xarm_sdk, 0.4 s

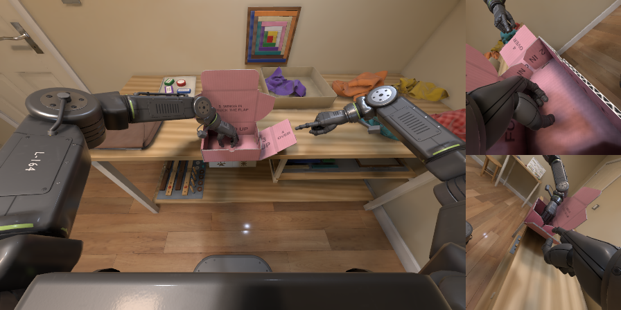R 541 -306 878, 4 19 -98, 18 96 20, 0, tips 26 70 73, 22 120 81, 5 34 53, -8 31 49, -20 31 46. L 553 21 815, 0 4 -100, -12 99 4, 25, tips 12 -20 104, 18 -57 105, 3 -57 105, -10 -59 102, -23 -61 91. Base. Head 0 52. Camera 127 -2 1294, 62 0 -79, 0 -100 0
right.set_servo_cartesian([541.1, -306.3, 878.5, 168.7, 0.0, 169.4])
right.set_gripper_position(0)
right.move_thumb(26.1, 70.0, 73.2)
right.move_index(22.3, 120.5, 81.2)
right.move_middle(4.7, 33.9, 53.3)
right.move_ring(-8.2, 31.5, 49.0)
right.move_little(-19.7, 31.1, 45.9)
left.set_servo_cartesian([552.9, 21.1, 815.3, 177.5, 0.2, -173.4])
left.set_gripper_position(264)
left.move_thumb(12.4, -19.7, 104.0)
left.move_index(17.7, -57.5, 104.7)
left.move_middle(3.4, -57.3, 104.9)
left.move_ring(-10.2, -59.1, 101.9)
left.move_little(-22.9, -60.8, 91.2)
base.move(0.0, 0.0, 0.0)
head.move(0.0, 51.9)

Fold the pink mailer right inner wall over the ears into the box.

right.set_servo_cartesian([541.7, -306.2, 878.2, 168.7, 0.0, 169.4])
right.set_gripper_position(772)
right.move_thumb(14.0, -3.7, 105.5)
right.move_index(17.5, 90.4, 103.5)
right.move_middle(3.6, 82.4, 105.7)
right.move_ring(-10.2, 76.1, 103.6)
right.move_little(-22.6, 64.7, 89.1)
left.set_servo_cartesian([552.7, 22.1, 810.0, 177.0, 0.1, -173.4])
left.set_gripper_position(294)
left.move_thumb(12.2, -19.6, 104.0)
left.move_index(17.7, -60.0, 105.8)
left.move_middle(3.4, -59.8, 105.4)
left.move_little(-23.0, -60.6, 91.2)
base.move(0.1, 0.0, 0.0)
